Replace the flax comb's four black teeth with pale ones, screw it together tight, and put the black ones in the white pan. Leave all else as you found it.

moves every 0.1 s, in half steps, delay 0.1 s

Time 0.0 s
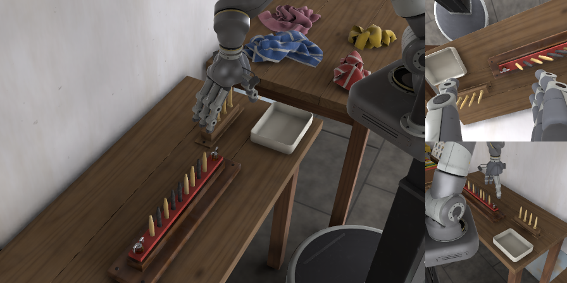C541 R513723539500600500421500439152t500408676i530590678m500590678r470590678e590593552

hold
B500500498
B500500491
B500500482
B500500472
R500500502 B500500464
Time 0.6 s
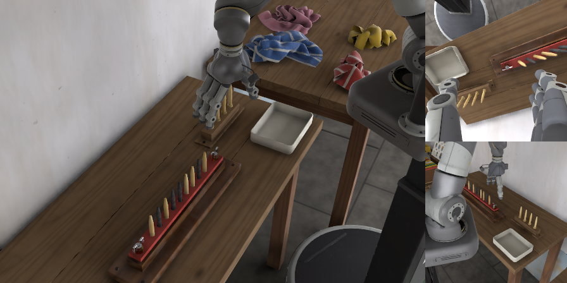C541 R513723544500600500419500442152t500408676i530590678m500590678r470590678e590593553

R500500502 B500500456
B500500449
B500500442
R502500502 B500500437
B500500432
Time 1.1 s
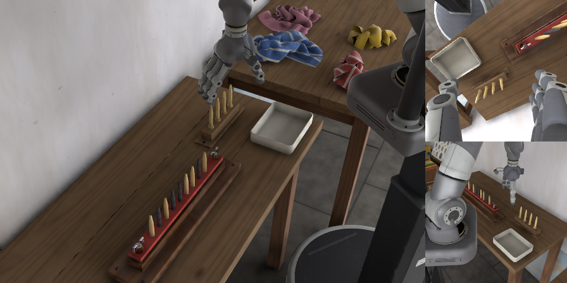C541 R519723569500600500409500459152t500408676i530590678m500590678r470590678e596593563

R500498502 B500500427
B500500423
R502500502 B500500422
B500500421
B500500420
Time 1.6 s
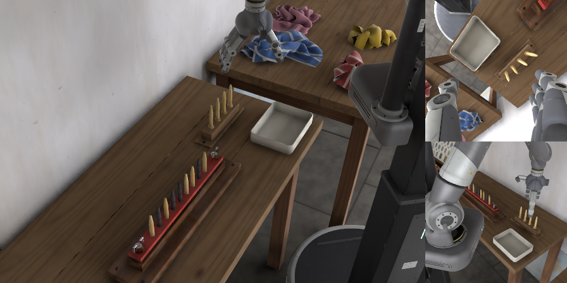C541 R536723605500600500401500487152t500408676i530590678m500590678r470590678e607593577

B500500420
B500500422
B500500425
B500500429
B500500434
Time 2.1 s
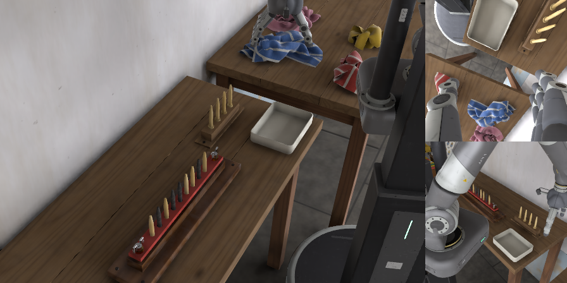C541 R564723635500600500401500516152t500408676i530590678m500590678r470590678e624593587

B500500439
R498500498 B500500445
B500500453
B500500461
B500500468
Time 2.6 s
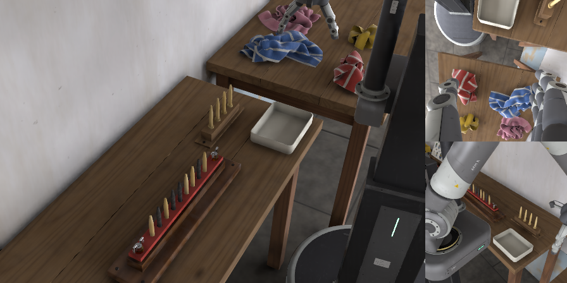C541 R588723651500600500407500537152t500408676i530590678m500590678r470590678e637593591

B500500477
B500500486
R498500498 B499500494
B493500499
B480500501
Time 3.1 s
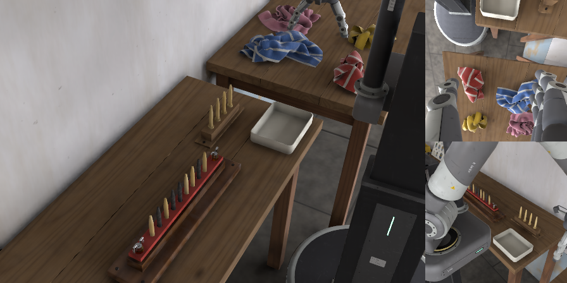C541 R595723654500600500410500543152t500408676i530590678m500590678r470590678e642593592

B466500501
B455500500
B447500500
B442500500
B440500500
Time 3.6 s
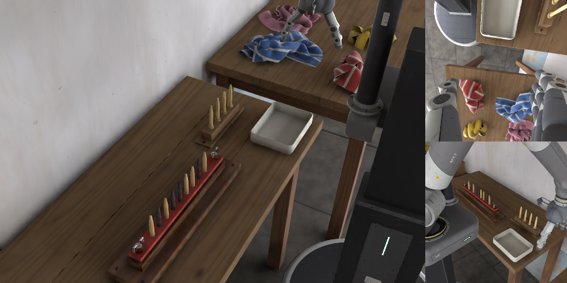C541 R585723634500600500410500543152t500408676i530590678m500590678r470590678e633593574

R500498498 B443500500
B449500500
B458500500
B470500500
B485500501
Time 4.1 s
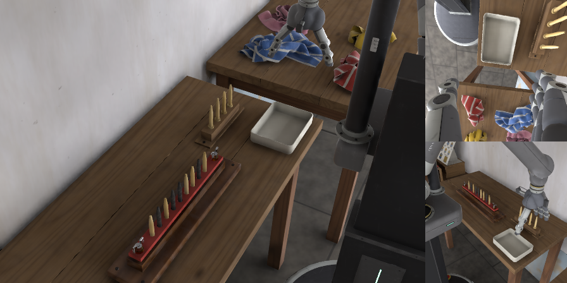C541 R573723608500600500410500543152t500408676i530590678m500590678r470590678e621593547

B496500503
B500500508
B501500517
B500500527
R496500499 B500500535
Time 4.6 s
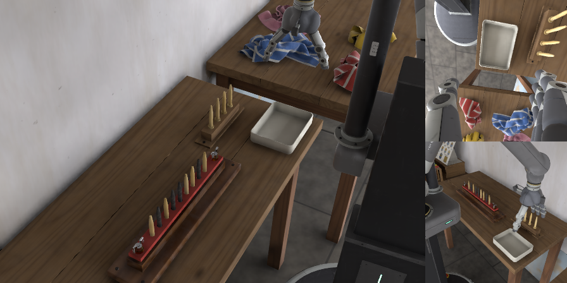C541 R568723604500600500408500539152t500408676i530590678m500590678r470590678e618593544

R498500500 B500500543
B500500550
B500500557
B500500563
R500500498 B500500569
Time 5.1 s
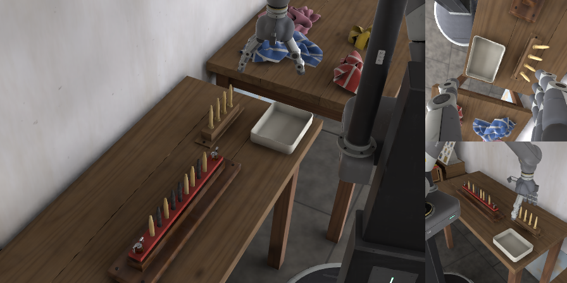C541 R546723591500600500402500521152t500408676i530590678m500590678r470590678e607593541

B500500573
B500500576
B500500578
R500500500 B500500580
B500500580
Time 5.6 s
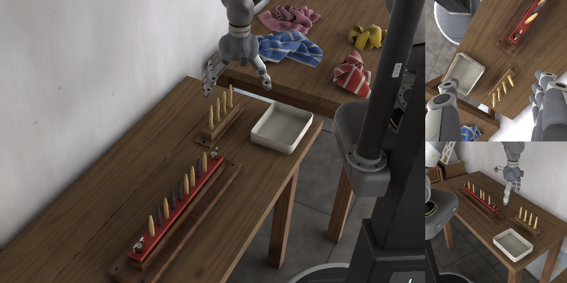C541 R517723563500600500400500493152t500408676i530590678m500590678r470590678e591593533

B500500580
B500500578
B500500576
B500500572
B500500567
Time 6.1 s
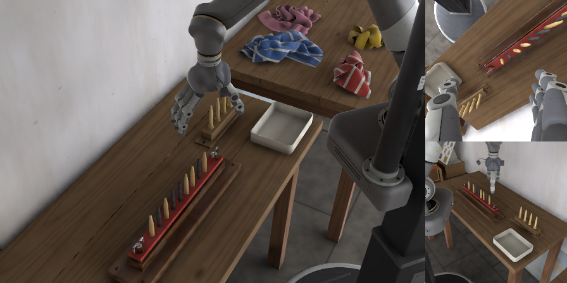C541 R498723527500600500407500463152t500408676i530590678m500590678r470590678e576593520

B500500561
B500500555
B500500548
B500500541
R500500502 B500500533
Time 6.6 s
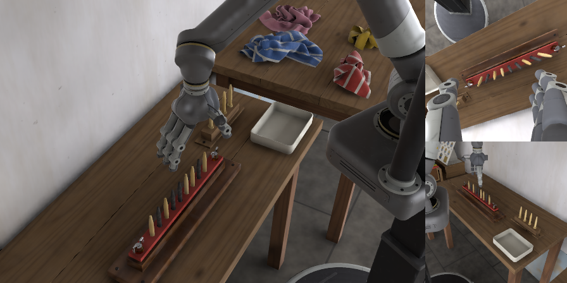C541 R491723498500600500417500444152t500408676i530590678m500590678r470590678e569593508

B500500524
B500500515
R501498504 B500500506
hold
hold
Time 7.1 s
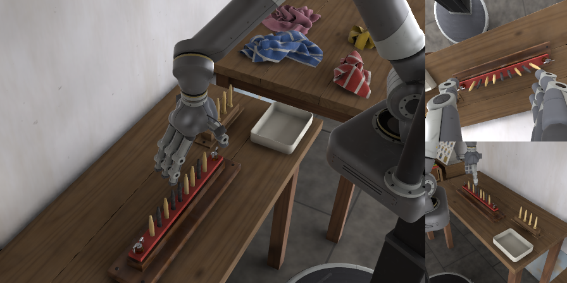C541 R490723490500600500421500439152t500408676i530590678m500590678r470590678e567593503

hold
hold
R501502508500504500500t500507500i500493500m500493500r500493500
R500504518500510500500t500512500i500488500m500488500r500488500
R500508530500518500500i500489500m500489500r500489500
R499510538500524500500t500509499i500490499m500490499r500490499
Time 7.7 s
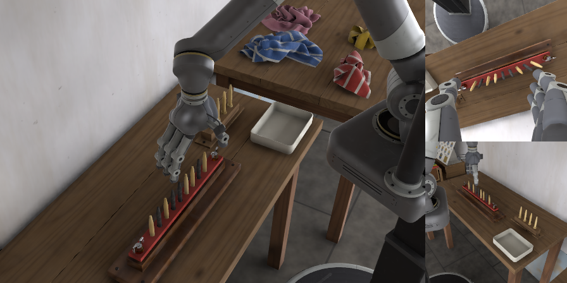C541 R490723492500600500419500442145t500414677i530583679m500583679r470583679e567593504

R500512542500528502500t500507499i500489499m500489499r500489499
R500512544500528502500t500507500i500489500m500489500r500489500
R500512546500528502500t500507500i500488500m500488500r500488500
R498512547500528500500t500507500i500488500m500488500r500488500
R498512547500530500500t500508500i500488500m500488500r500488500
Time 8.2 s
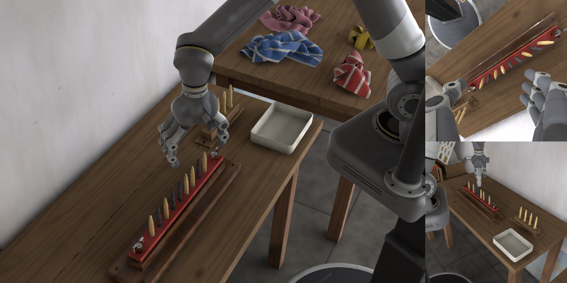C541 R490727504499600500407499464116t500426676i530566678m500566678r470566678e566594507

R500512546500530502500t500509499i500488500m500488500r500488500
R500512546500528502500t500509499i500488500m500488500r500488500
R500512546500528500500t500510500i500488500m500488500r500488500
R498512547500528502500t500511500i500488500m500488500r500488500
R498512547500528502500t500511500i500489500m500489500r500489500
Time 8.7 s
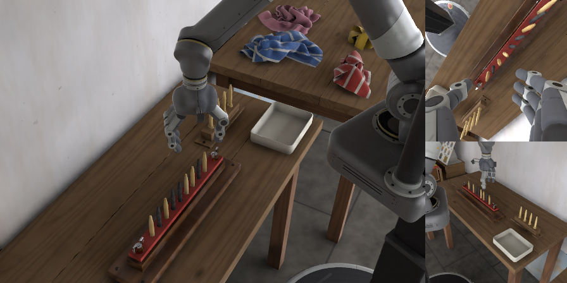C541 R490730517499600500400499492086t500438676i530547678m500547678r470547678e564596510

R500512546500528500500t500511500i500495500m500495500r500495500
R500512546500530500500t500512500i500496500m500496500r500496500
R500512546500530502500t500512500
R500512546500528502500t500502500i500499500m500499500r500499500
R500514546500528502500t500505499i500496499m500496499r500496499
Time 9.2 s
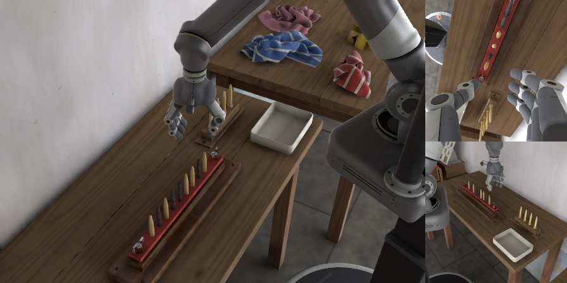C541 R489734530498600500402498520060t500454676i530537678m500537678r470537678e562598514

R498520547502528502500t500503500i500499500m500499500r500499500
R498530545502528500500t500505500
R500544542500526500500t500501500
R500558530500520502500t500507499i500497500m500497500r500497500
R500568518500512502500t500502500i500501500m500501500r500501500
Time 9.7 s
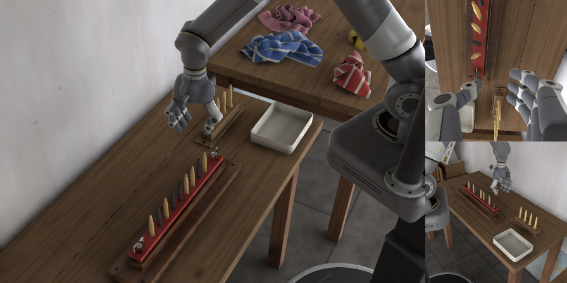C541 R489741542498600501411498545054t500459676i530536678m500536678r470536678e557603518

R503564504t500502500i500501500m500501500r500501500
R504554499
R506540497
R504528497
R502514498
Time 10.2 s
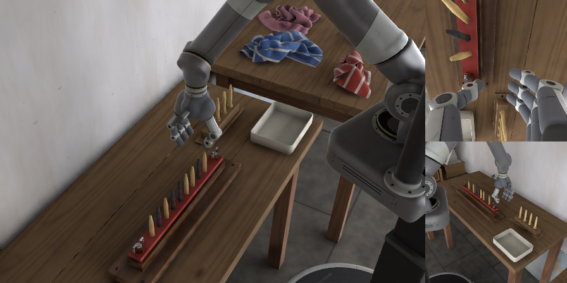C541 R489757544498600501413497550051t500461675i530536678m500536678r470536678e550611522

hold
R502500500
hold
R500500498
R498500486
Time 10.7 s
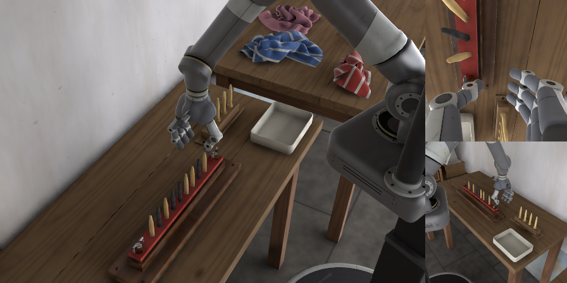C541 R490759544497600502413497550051t500461675i530536678m500536678r470536678e549612522

R498500472
R504500467
R512500468
R525500473
R538500479t500496501
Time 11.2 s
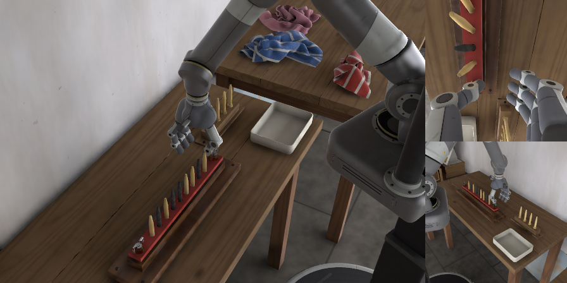C541 R490759538497600502413497550048t500464675i530536678m500536678r470536678e549611518

R546500500
R547502522t500495501
R530502546t500495501
R504500558t500496501
R471498544
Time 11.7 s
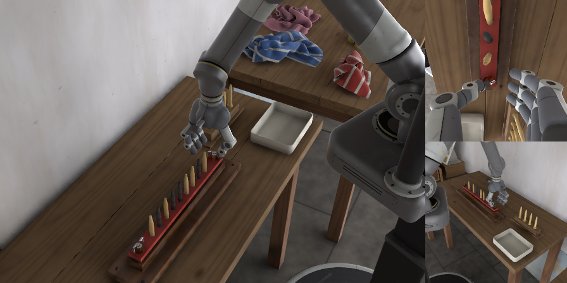C541 R500759539497600502414497550053t500460676i530536678m500536678r470536678e553608520

R450500519t500501500
R450500486t500503500
R462500459t500505499
R487500435t500506499
R522502441
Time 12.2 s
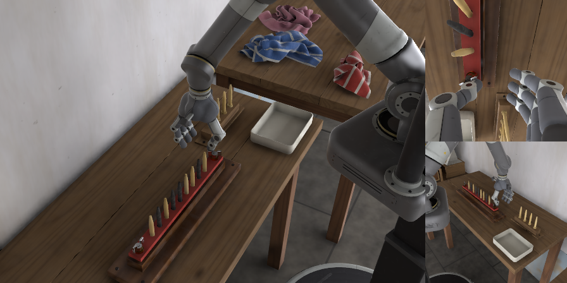C541 R491759543498600501413497549053t500460676i530536678m500536678r470536678e550611521

R549502473
R556500511
R537500539t500497501
R513500555t500497501
R480500549t500498500
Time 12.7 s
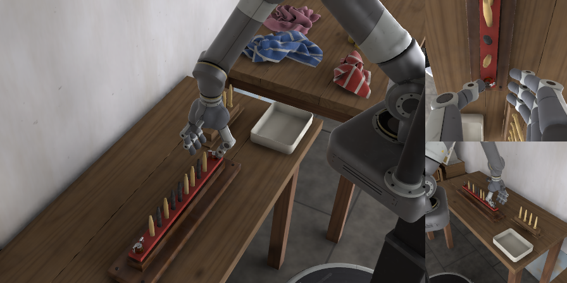C541 R500759539497600502413497550051t500462676i530536678m500536678r470536678e553607519

R456500530
R447500497t500502499
R455500468t500504499
R483500444t500504500
R515500442t500502500
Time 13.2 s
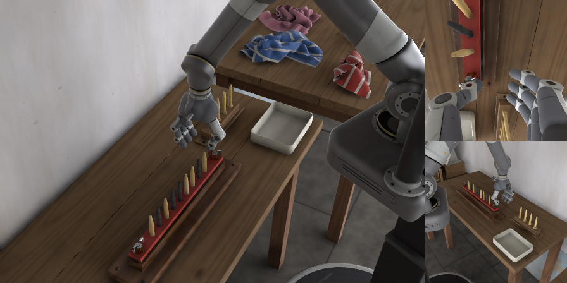C541 R491759543498600501413497550052t500461676i530536678m500536678r470536678e550611521

R542500464
R556500497t500497501
R546500530t500496501
R523500551t500495501
R489500554
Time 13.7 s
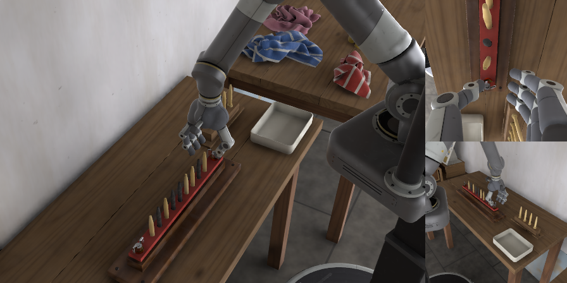C541 R499758538497600502413497550050t500463676i530536678m500536678r470536678e553607519

R461500539
R448500507
R450500476t500503499
R475500449t500504499
R504502437
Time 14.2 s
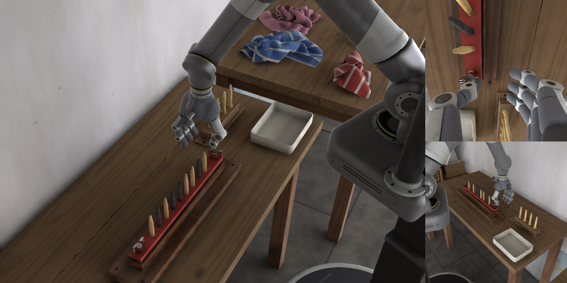C541 R491758544498600501413497549053t500459676i530536678m500536678r470536678e550611522

R534500455
R553500487
R549500522t500497501
R532502546t500496501
R501500554t500496501
